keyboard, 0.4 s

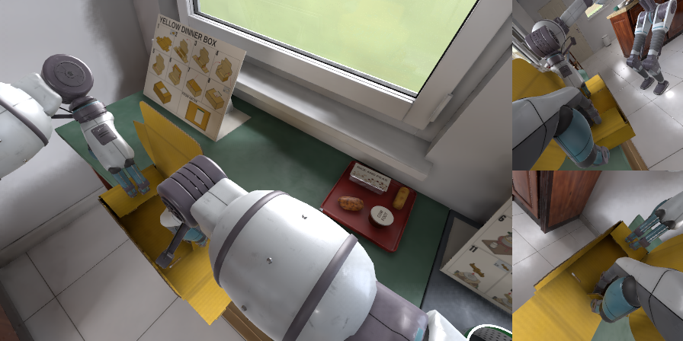R -99 545 247, 35 94 -3, -80 31 52, 16, tips 26 55 150, 32 74 152, 5 110 150. L -296 499 371, 1 100 0, -77 1 64, 52, tips 21 -20 153, 30 -89 154, 6 -95 154. Base. Camera 1347, 4 76 65, 100 -6 0

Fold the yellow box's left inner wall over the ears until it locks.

R> x15 L> d4 f15 w1 e1 x13 thumb 0 -5 0 index 0 5 0 middle -1 5 0
